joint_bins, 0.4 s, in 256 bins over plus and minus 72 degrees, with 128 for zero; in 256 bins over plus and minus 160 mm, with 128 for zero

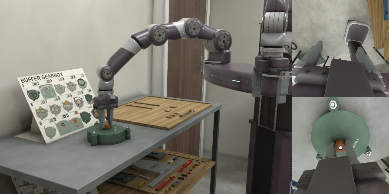R joints 4 70 18 45 0 48 76, 592 -229 66, 0 0 -100, -98 -17 0, 28. L joints 39 0 17 134 0 28 -39, 248 341 274, 0 0 -100, 0 -100 0, 94. Torso joints 858. Base. Camera 1041 1134 483, -41 -89 -20, -91 42 1

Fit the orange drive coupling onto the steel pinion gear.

128 128 128 128 128 128 128 109 128 128 128 128 128 128 128 255 128 128 128 128
